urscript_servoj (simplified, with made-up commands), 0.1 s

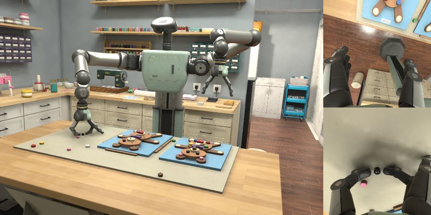R joints 99 50 -118 90 -68 5 -4, 550 -351 869, 1 1 -100, -70 71 0, 25, tips 0 -22 129, 23 101 131, 0 20 130, -23 102 129. L joints 167 60 -145 130 -84 35 -125, 373 350 1133, 0 0 -100, 0 -100 0, 126, tips 0 76 145, 23 -74 147, 0 -74 147, -23 -74 147. Torso joints 743. Base. Camera 1864 349 1324, -96 -20 -19, -21 98 4
right: servoj([1.7227, 0.8758, -2.0612, 1.5795, -1.1830, 0.0959, -0.0768])
right: rq_move(205)
right: set_thumb([0.000, -0.022, 0.129])
right: set_index([0.023, 0.101, 0.131])
right: set_middle([0.000, 0.020, 0.130])
right: set_ring([-0.023, 0.102, 0.129])
left: servoj([2.9155, 1.0477, -2.5279, 2.2717, -1.4706, 0.6024, -2.1878])
left: rq_move(0)
left: set_thumb([0.000, 0.076, 0.145])
left: set_index([0.023, -0.074, 0.147])
left: set_middle([0.000, -0.074, 0.147])
left: set_ring([-0.023, -0.074, 0.147])
set_torso([0.743])
set_base([0.000, 0.000, 0.0000])

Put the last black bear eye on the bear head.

right: servoj([1.7193, 0.8752, -2.0615, 1.5775, -1.1797, 0.0945, -0.0782])
right: set_index([0.023, 0.102, 0.129])
right: set_middle([0.000, 0.021, 0.130])
right: set_ring([-0.023, 0.102, 0.130])
left: servoj([2.9144, 1.0467, -2.5277, 2.2709, -1.4699, 0.6024, -2.1879])
set_base([0.000, 0.000, -0.0003])
